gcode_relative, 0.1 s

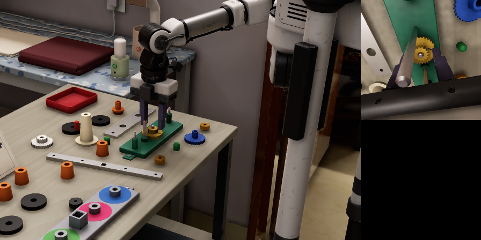R 609 54 51, 0 0 -100, -96 -29 0, 39. Base. Camera -397 1015 716, 62 -66 -43, -71 -70 4

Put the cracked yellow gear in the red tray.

G91 G1 X0.2 Y0.4 Z-3.9
